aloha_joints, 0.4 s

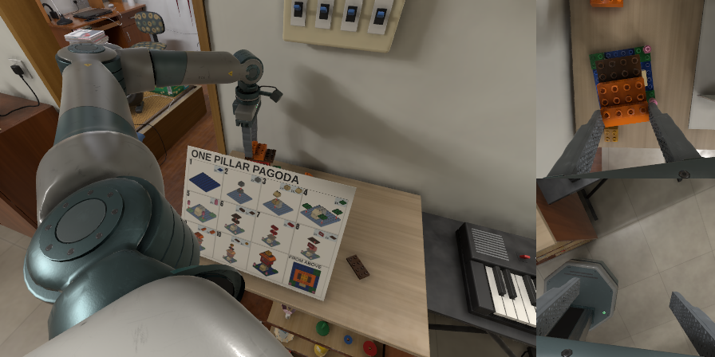R joints 102 62 -85 132 -75 98 -108, 432 -293 1104, 0 0 -100, 0 -100 0, 128. L joints 101 86 -110 97 -91 81 143, 470 636 943, 0 0 -100, -74 -67 0, 62. Torso joints 742. Base. Head 52 45. Camera 104 66 1469, 43 56 -71, 79 -61 0
[1.763, 1.494, -1.923, 1.685, -1.580, 1.408, 2.491, 0.49, 1.789, 1.074, -1.482, 2.310, -1.303, 1.705, -1.882, 1.00, 0.742, 0.000, 0.000, 0.000, 0.916, 0.784]

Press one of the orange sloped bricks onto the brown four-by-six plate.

[1.752, 1.492, -1.927, 1.682, -1.581, 1.392, 2.490, 0.41, 1.789, 1.074, -1.482, 2.310, -1.303, 1.705, -1.882, 1.00, 0.742, 0.000, 0.000, 0.000, 0.915, 0.783]
